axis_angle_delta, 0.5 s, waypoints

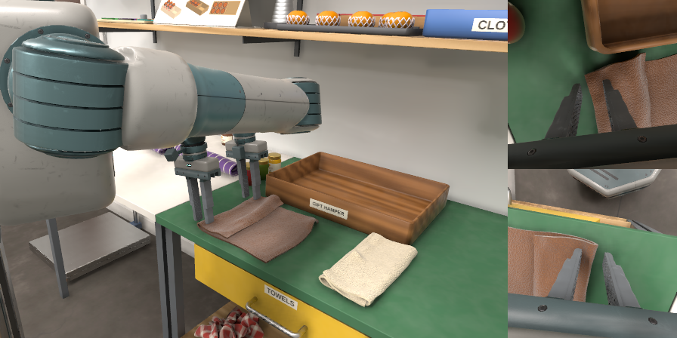R 386 196 26, 6 -15 -99, -36 92 -16, 34. L 571 269 27, 6 -15 -99, 36 -92 16, 34. Base. Camera 41 -682 529, 46 81 -36, 87 -48 3

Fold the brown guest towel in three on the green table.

right position: 1.0 -2.6 5.6; rotation: 0.92 0.39 0.01 8.6; gripper: 4.0
left position: 1.0 -2.5 5.6; rotation: 0.94 0.35 0.01 8.9; gripper: 4.0
base: 0.0 0.0 0.0
